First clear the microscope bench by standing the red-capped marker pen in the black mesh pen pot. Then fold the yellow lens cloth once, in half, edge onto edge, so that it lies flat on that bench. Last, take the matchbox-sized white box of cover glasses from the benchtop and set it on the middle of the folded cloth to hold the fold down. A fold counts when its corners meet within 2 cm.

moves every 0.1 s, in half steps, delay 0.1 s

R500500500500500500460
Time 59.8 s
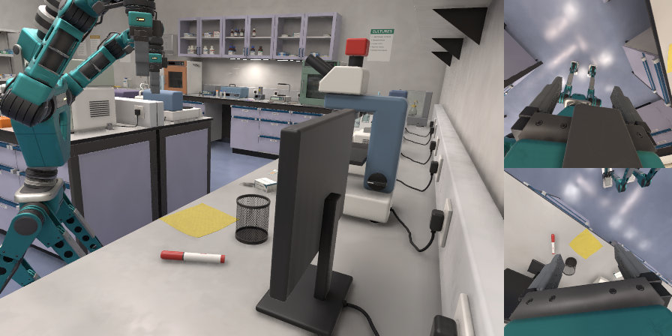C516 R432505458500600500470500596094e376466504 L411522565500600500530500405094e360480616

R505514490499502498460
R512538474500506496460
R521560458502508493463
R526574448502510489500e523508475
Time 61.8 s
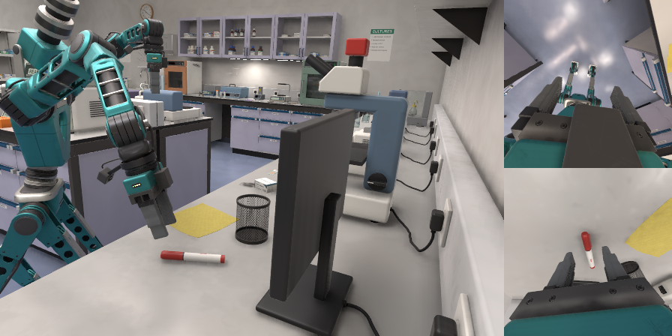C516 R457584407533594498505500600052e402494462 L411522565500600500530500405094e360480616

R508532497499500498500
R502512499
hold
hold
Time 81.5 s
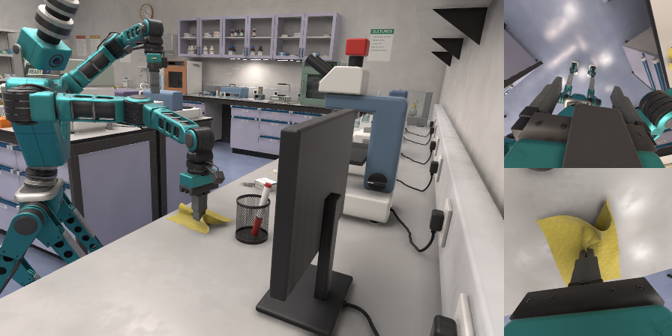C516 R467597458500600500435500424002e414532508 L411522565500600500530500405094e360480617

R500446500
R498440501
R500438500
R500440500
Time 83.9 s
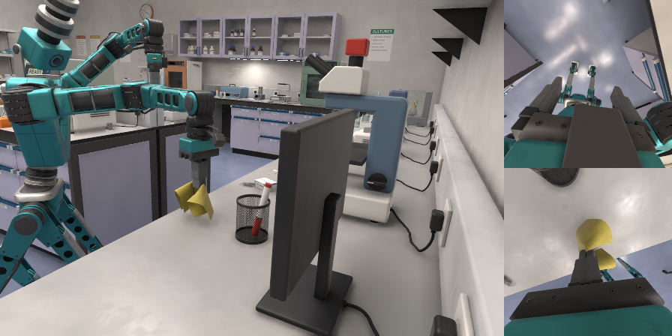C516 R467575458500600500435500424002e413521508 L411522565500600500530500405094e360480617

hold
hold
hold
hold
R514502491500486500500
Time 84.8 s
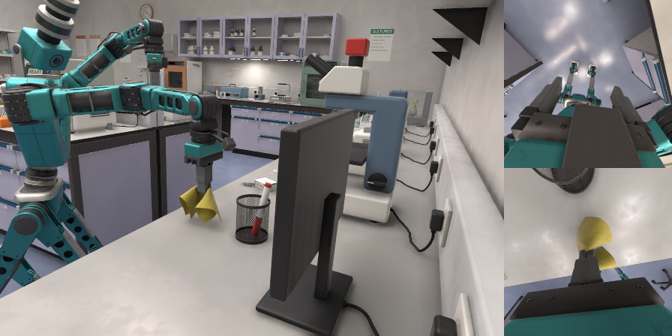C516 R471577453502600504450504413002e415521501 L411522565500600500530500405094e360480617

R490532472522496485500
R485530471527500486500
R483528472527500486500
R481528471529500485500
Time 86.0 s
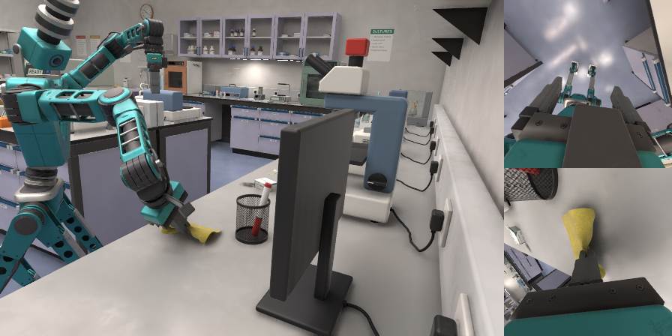C516 R461594434529579554463561430002e414526468 L411522565500600500530500405094e360480617

R485510476506500498500
R493506486504500499500
hold
hold
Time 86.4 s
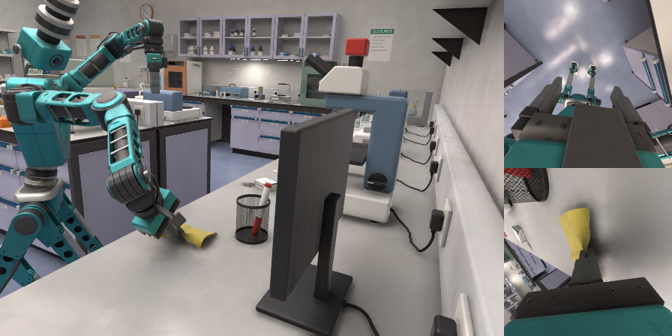C516 R458596430530576557464564432002e412528462 L411522565500600500530500405094e360480617

R490500491
R482500481
R479500478
R480500480
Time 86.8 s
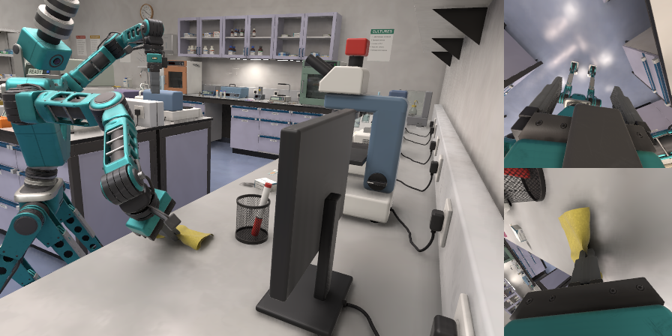C516 R456596428530577557464564432002e412528460 L411522565500600500530500405094e360480617

R482500481
R483500483
R490500489
hold
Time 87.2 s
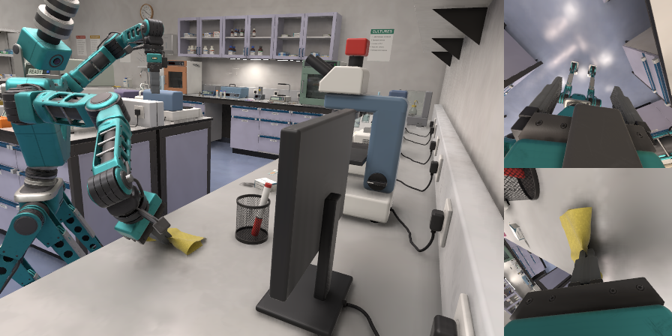C516 R452596424530577557464564432002e411529458 L411522565500600500530500405094e360480617

hold
hold
R504502492488500507500
R507504485473500514500
R509504479463500520500
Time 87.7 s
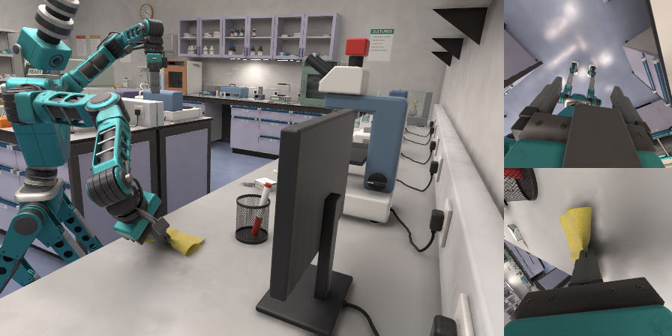C516 R452596423528579554463561430002e411529458 L411522565500600500530500405094e360480617

R508504476457500522500
R504504477460500519500
R501504478468500516500
R494502477481500511500
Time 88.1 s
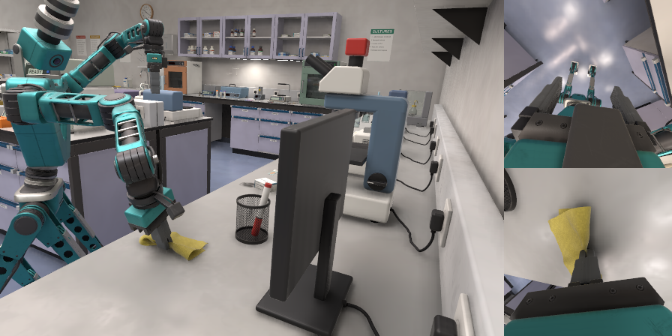C516 R454597418515595528456532416002e414529468 L411522565500600500530500405094e360480617

R490502474491500505500
R488502474496500501500
R488500479
R493500488
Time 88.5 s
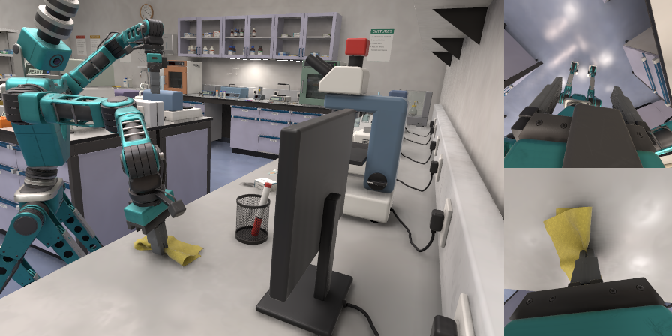C516 R452597413510598518455521413002e414531467 L411522565500600500530500405094e360480617

hold
R500500500
hold
R500500500500500500512
hold
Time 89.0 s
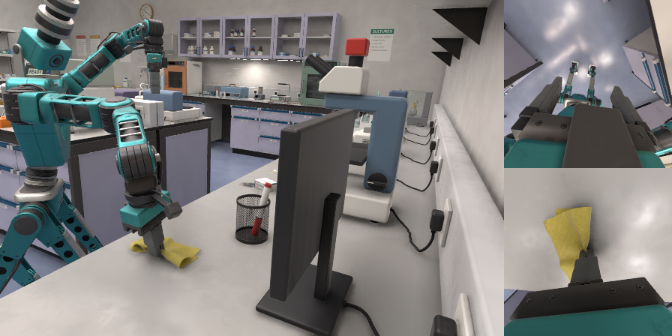C516 R451597411510598518455521413002e414531466 L411522565500600500530500405094e360480617

hold
hold
R499496498
R497480497
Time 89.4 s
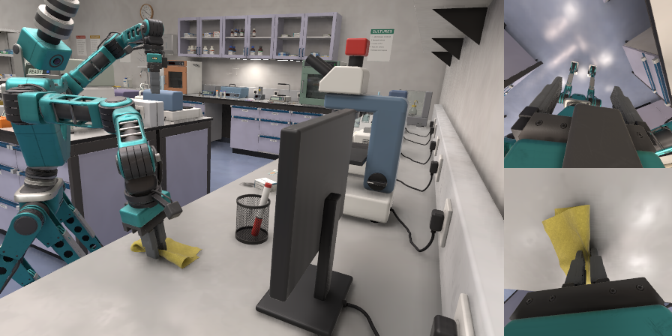C516 R451597411510598518455521413014e414531466 L411522565500600500530500405094e360480617

R498462494
R515460501496500495500
R535470508491500493500
R550482520488500492500
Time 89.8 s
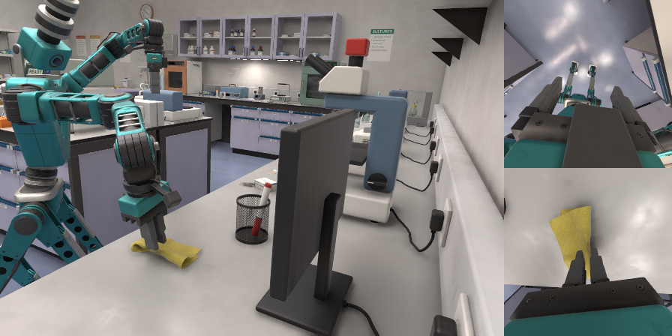C516 R452590410511598517455520413014e414527467 L411522565500600500530500405094e360480617

R556494524488502490500
R557500522486502490500
R554504519486500490500
R549508516488500492500
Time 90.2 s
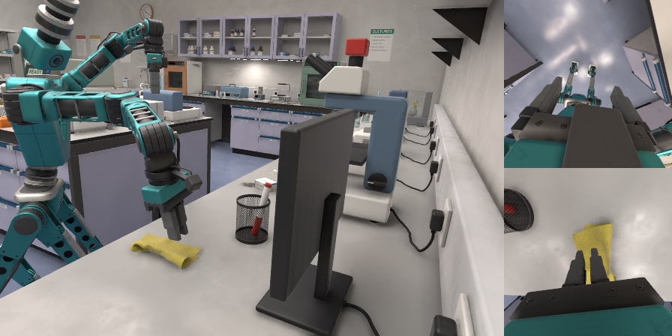C516 R464588415518598507455515412014e415527473 L411522565500600500530500405094e360480617

R544510516491502493500
R540512511492502495500
R533512509492500496500
R518508504495500498500
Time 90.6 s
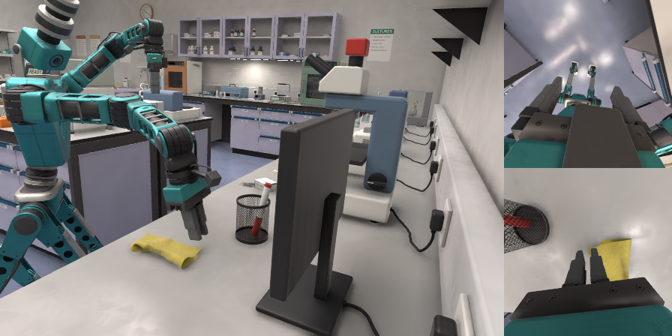C516 R474590418523597500456510411014e416529476 L411522565500600500530500405094e360480617

R507502502
hold
hold
R500512500
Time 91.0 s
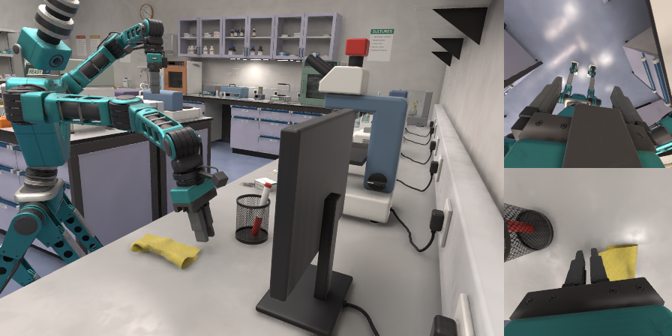C516 R476591419524597497456509411014e416531477 L411522565500600500530500405094e360480617

R500524500
R499528498
R499524498
R502514493
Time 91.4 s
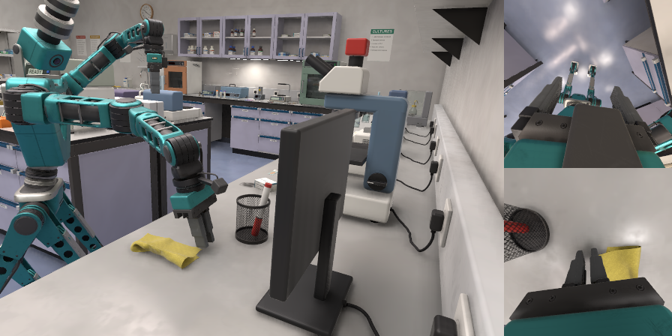C516 R476595419524597497456509411014e416533476 L411522565500600500530500405094e360480617

R505504483
R504504477
R502504476
R498502477
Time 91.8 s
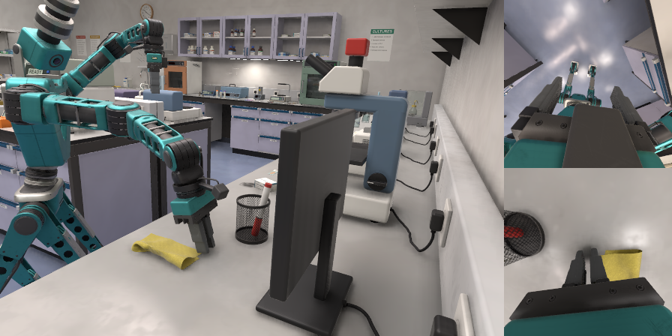C516 R477597416524597497456509411014e415534472 L411522565500600500530500405094e360480617

R499502479
R499502485
hold
hold
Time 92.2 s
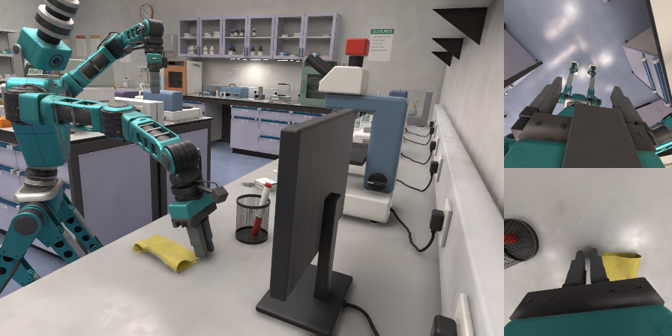C516 R477597412524597497456509411014e414535467 L411522565500600500530500405094e360480617

hold
R500482500
R496464501501502502540
R480464503502504506540
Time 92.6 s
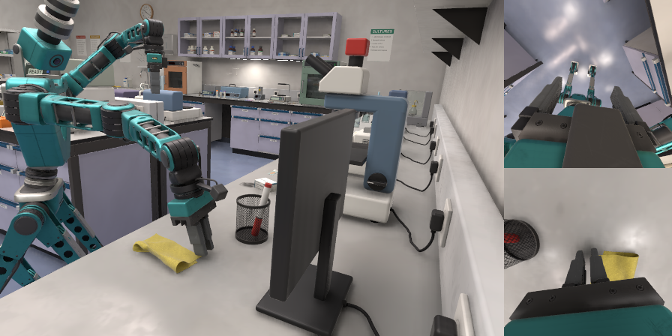C516 R477595412524597497456509411014e414534467 L411522565500600500530500405094e360480617

R460474502502508512540
R448488502502512516540
R442498504502514518540
R440502505504514518540
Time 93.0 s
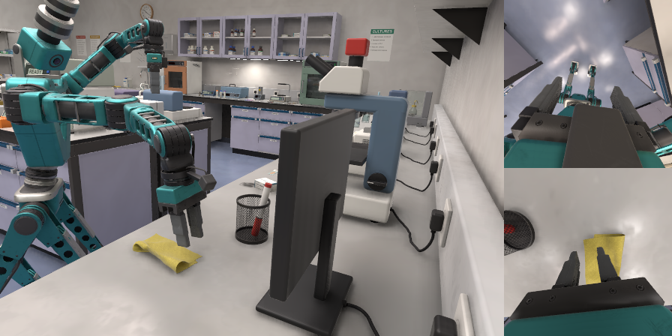C516 R467590412514599498448505415039e415530472 L411522565500600500530500405094e360480617

R440504505504514518540
R448504504504512516540
R458502503503508514533
R477500502
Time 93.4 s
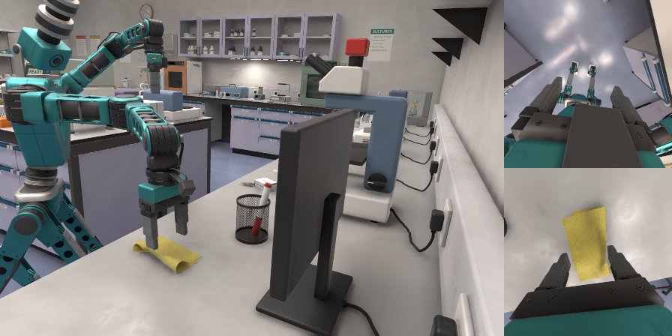C516 R455590413502600500440501420075e416530476 L411522565500600500530500405094e360480617

R494500500
hold
hold
R515510494
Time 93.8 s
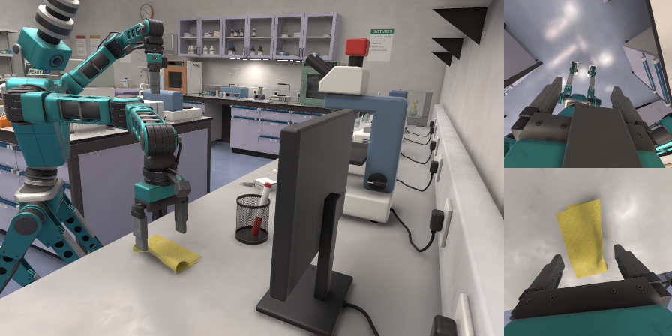C516 R453590413500600500439500420094e416530477 L411522565500600500530500405094e360480617

R529518491500502500500
R525524493
R513526495500500500500
R506526498
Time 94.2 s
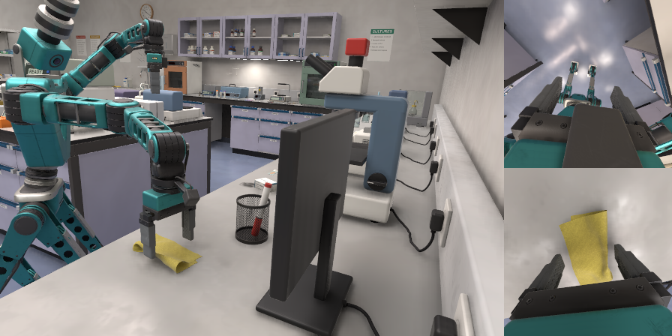C516 R458594412500600500439500421094e415532472 L411522565500600500530500405094e360480617

R502524499500500500491
R499514498
R496504495500500500485
R496502495
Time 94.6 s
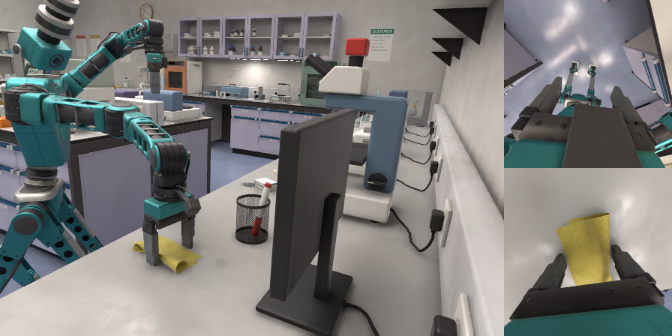C516 R458598411500600500439500421081e415535471 L411522565500600500530500405094e360480617

R499502496500500500490
R496502495
R496502495500500500490
R495502493
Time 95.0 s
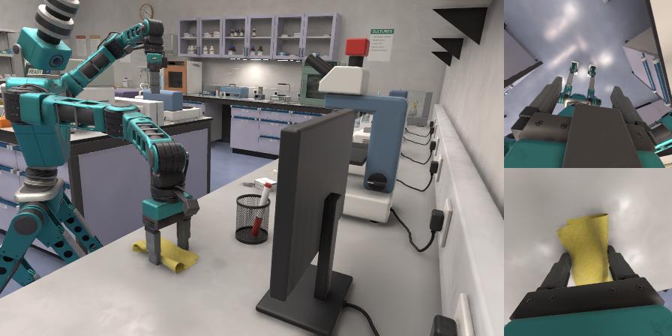C516 R457598411500600500439500421062e415535470 L411522565500600500530500405094e360480617

R496502495
hold
hold
hold
R495502493500500500509
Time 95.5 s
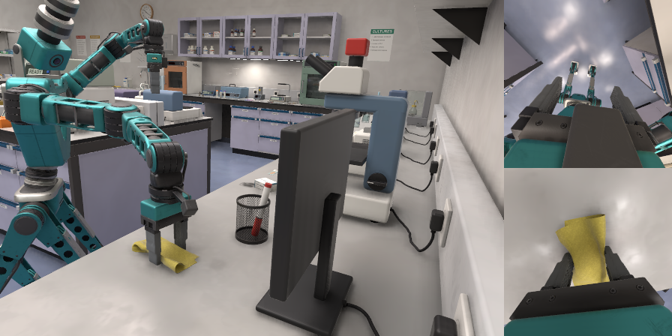C516 R457598410500600500439500421057e415535470 L411522565500600500530500405094e360480617

R492500490500500500518
R492500490
R495500491500500500524
R495500493
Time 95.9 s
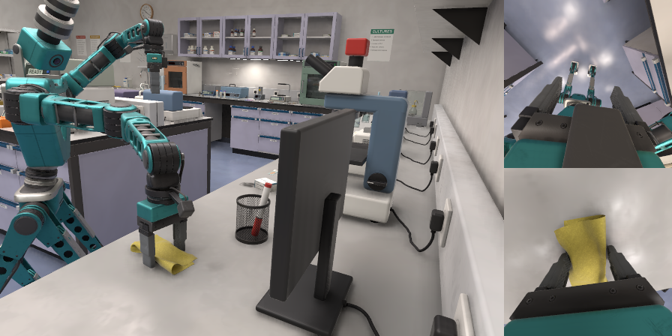C516 R455598408500600500439500421075e414535469 L411522565500600500530500405094e360480617

R495500493
hold
R499498498
R500480500
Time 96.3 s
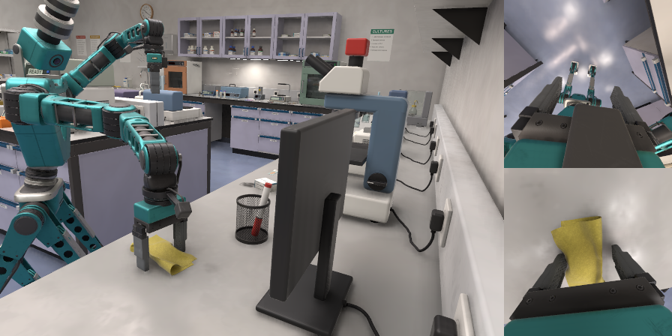C516 R455598407500600500439500421085e414535468 L411522565500600500530500405094e360480617

R501460502500498500460
R508454504499494496460
R517458505497486492460
R531472508493472486500
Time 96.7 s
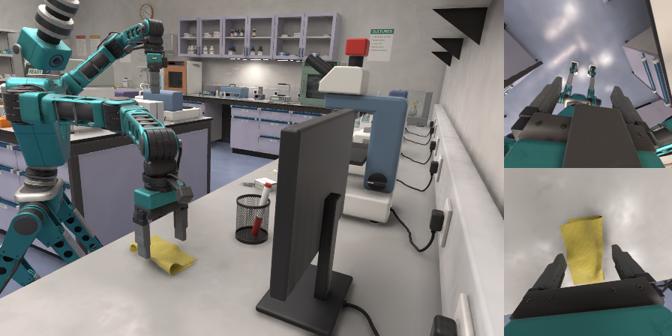C516 R456590407502600499442500419081e415531469 L411522565500600500530500405094e360480617

R543488512490462480460
R543496514491462480463
R540498511491466482500
R533498509494472485500
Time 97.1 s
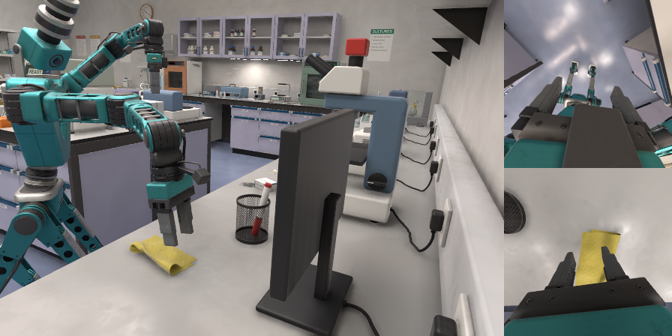C516 R465587410517598495466501406045e416528474 L411522565500600500530500405094e360480617

R522500507496480489500
R510500505498490494500
hold
hold
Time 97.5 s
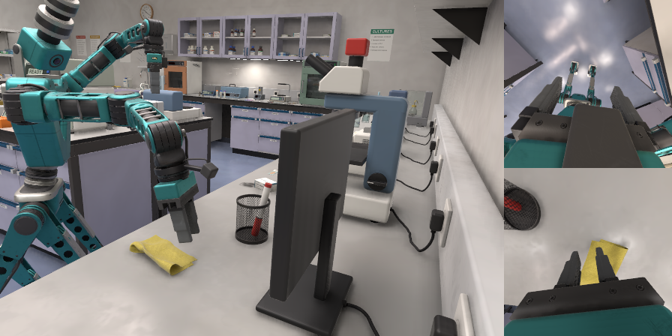C516 R469587411524597495478500402030e416528476 L411522565500600500530500405094e360480617

hold
R498504484500514500540
R495510468500530500540
R492514456500540500540
R493514453500544500540
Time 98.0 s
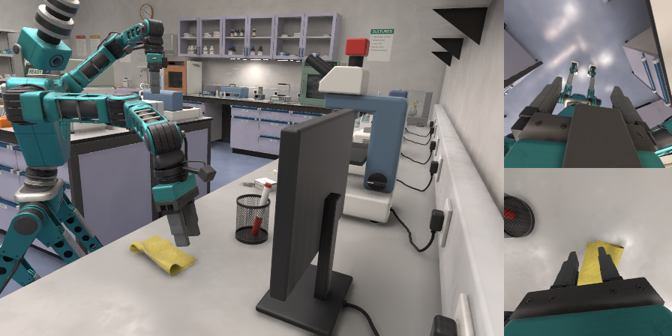C516 R468588408523597492467500406043e416529474 L411522565500600500530500405094e360480617

R493514458498540501533
R493516470500530500500
R496520484500516500500
R499524492500506500500
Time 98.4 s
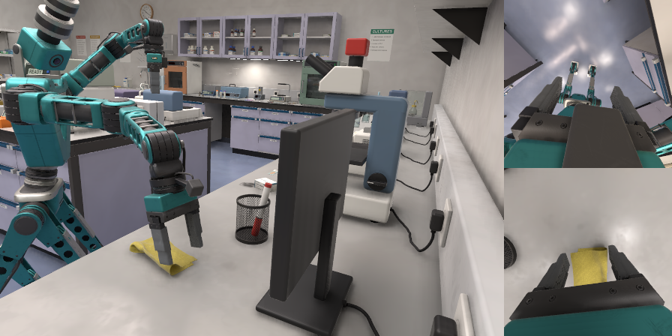C516 R467591399520597486441500419079e414532467 L411522565500600500530500405094e360480617

R501528497500502500500
R499524498500502500480
R500514500
hold
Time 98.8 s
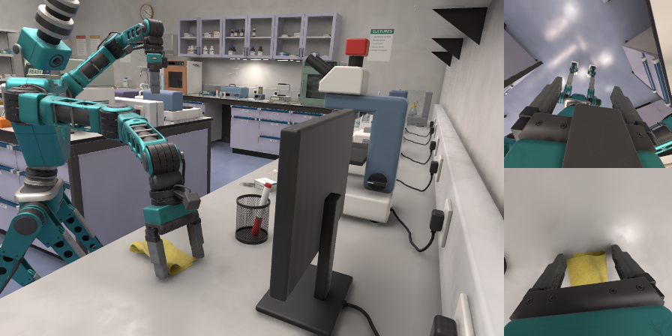C516 R466597398519597485439500421085e414535466 L411522565500600500530500405094e360480617

hold
hold
hold
hold
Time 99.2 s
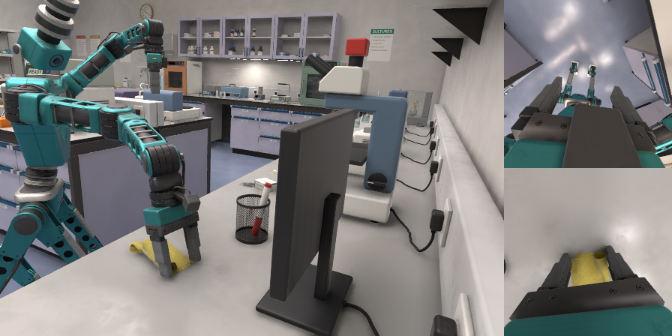C516 R467597398519597486438501421065e413535466 L411522565500600500530500405094e360480617

hold
R497502499498498501507
R497502497
R496502495500500500514
R495504493
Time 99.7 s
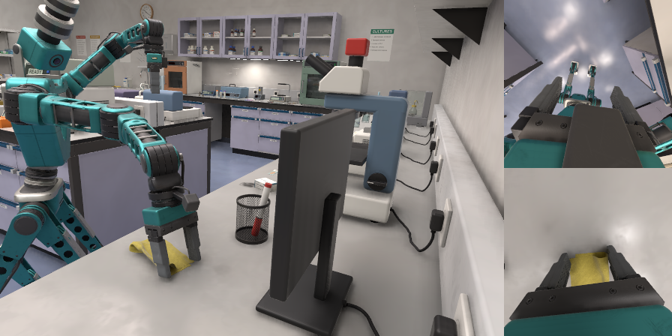C516 R466597398519597485439500421073e414535466 L411522565500600500530500405094e360480617

R496502495500500500508
R495502493
R495502493
hold
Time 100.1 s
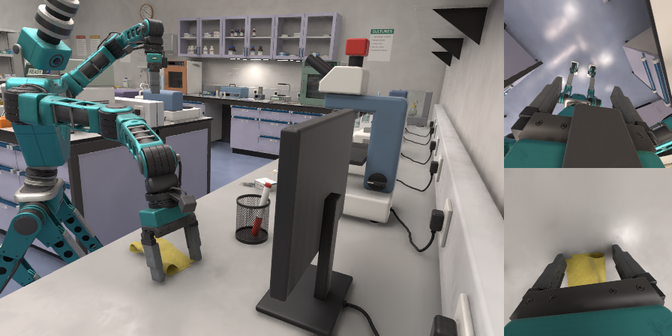C516 R465597396520597486439501421086e413535465 L411522565500600500530500405094e360480617

hold
hold
R500480500
R500460500499498503474
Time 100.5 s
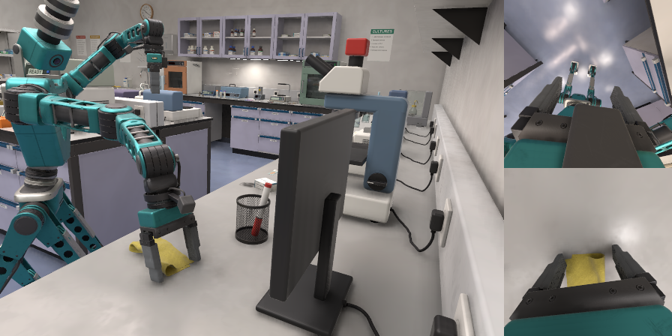C516 R465597396520597486439501421086e413535465 L411522565500600500530500405094e360480617

R497456503500484504500
R489466506500466506500
R483482506499452509500
R482496509500442511500
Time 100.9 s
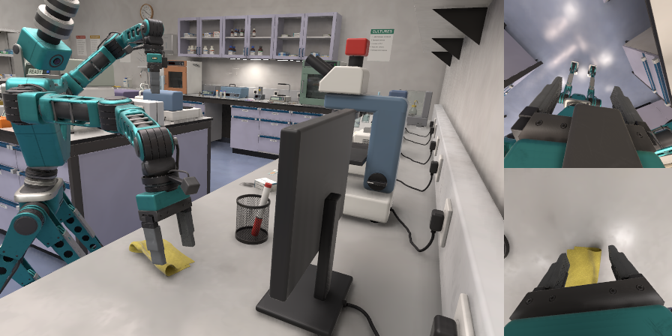C516 R463588397518598489454498411069e413530465 L411522565500600500530500405094e360480617

R483502511500438511500
R480504510500436511500
R480502509498436511500
R480502510498438511500
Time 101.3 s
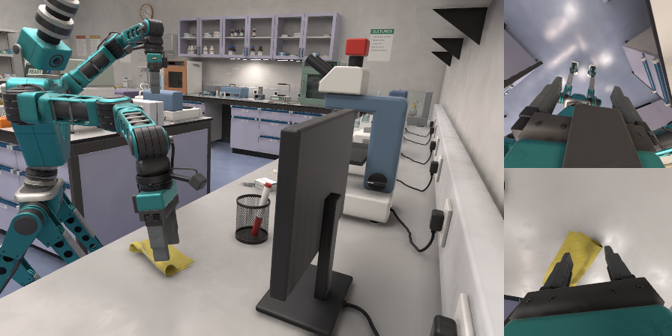C516 R459589399513599496501496400060e413529464 L411522565500600500530500405094e360480617

R478502510500436511500
R478502510500436513500
R480502510500440511500
R483502506499444509500
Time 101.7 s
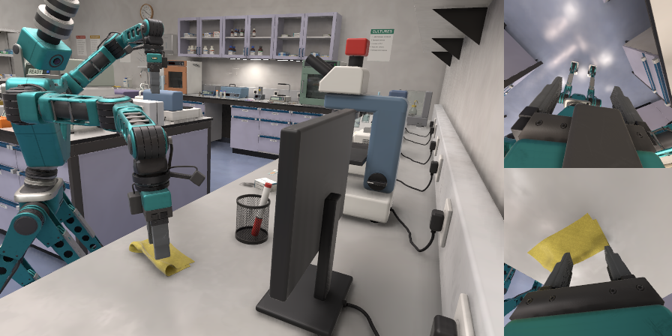C516 R454589401506600500547497412060e413529464 L411522565500600500530500405094e360480617

R485502506499456509500
R491502503500470506500
R494500502501484504500
hold
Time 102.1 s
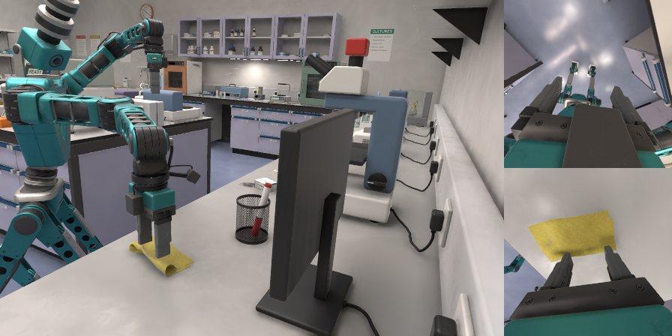C516 R452589402500600500571500430060e413530465 L411522565500600500530500405094e360480617

hold
hold
R497512497
R493524494
R491526493
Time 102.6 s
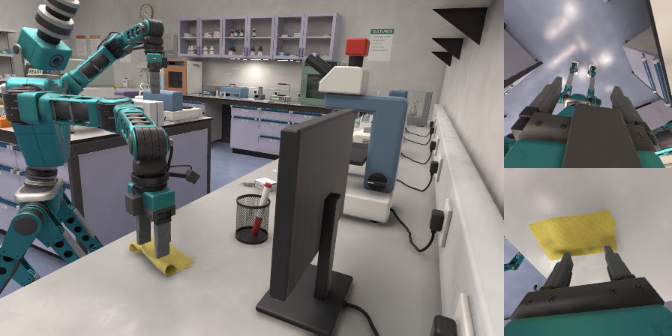C516 R451590402500600501572501430060e413530465 L411522565500600500530500405094e360480617

R490520491
R491516488
R492516490
R492512490
